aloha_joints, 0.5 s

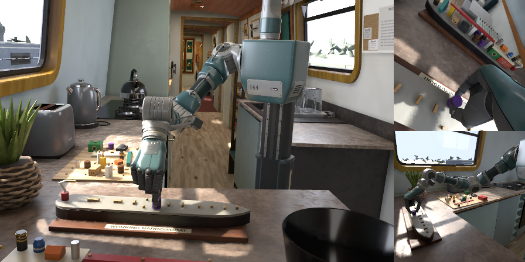R joints 50 9 -38 70 34 -70 2, 681 21 77, -1 1 -100, 86 51 0, 8, tips 15 30 124, 16 61 125, 7 45 63, -10 43 56, -22 42 51. Torso joints 812. Base. Camera 1281 546 419, -80 -56 -21, -57 82 4
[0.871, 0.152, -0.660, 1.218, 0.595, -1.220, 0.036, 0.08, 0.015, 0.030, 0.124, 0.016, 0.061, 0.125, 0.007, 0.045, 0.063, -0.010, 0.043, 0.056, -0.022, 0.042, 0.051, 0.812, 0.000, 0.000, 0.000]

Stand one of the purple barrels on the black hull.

[0.863, 0.147, -0.663, 1.192, 0.593, -1.195, 0.025, 0.00, 0.017, 0.048, 0.118, 0.018, 0.044, 0.119, 0.007, 0.045, 0.062, -0.011, 0.043, 0.056, -0.022, 0.042, 0.051, 0.811, 0.000, 0.000, 0.000]
